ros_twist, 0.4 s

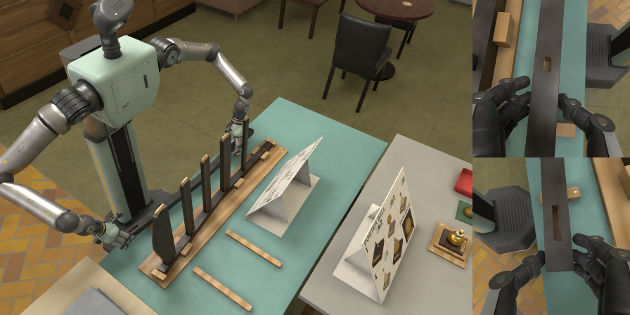R 294 -331 67, 7 50 -86, 99 -12 2, 28, tips 0 -14 145, 23 37 146, 0 32 147, -23 37 147. L 350 340 67, 2 -50 -87, -100 0 -2, 28, tips 0 15 145, 23 -37 147, 0 -31 147, -23 -37 147. Base. Camera 1113 -755 1375, -38 59 -71, 82 57 3

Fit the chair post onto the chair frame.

right_twist: {linear: {x: 0.000, y: -0.003, z: 0.042}, angular: {x: 0.46, y: -0.34, z: 0.03}}
right_gripper: {position: 0.013}
right_thumb: {thumb_x: 0.000, thumb_y: 0.000, thumb_z: 0.000}
right_index: {index_x: 0.000, index_y: 0.000, index_z: 0.000}
right_middle: {middle_x: 0.000, middle_y: 0.000, middle_z: 0.000}
right_ring: {ring_x: 0.000, ring_y: 0.000, ring_z: 0.000}
left_twist: {linear: {x: -0.001, y: 0.004, z: 0.054}, angular: {x: -0.47, y: -0.29, z: -0.03}}
left_gripper: {position: 0.013}
left_thumb: {thumb_x: 0.000, thumb_y: 0.000, thumb_z: 0.000}
left_index: {index_x: 0.000, index_y: 0.000, index_z: 0.000}
left_middle: {middle_x: 0.000, middle_y: 0.000, middle_z: 0.000}
left_ring: {ring_x: 0.000, ring_y: 0.000, ring_z: 0.000}
cmd_vel: {linear: {x: 0.000, y: 0.000}, angular: {z: 0.000}}
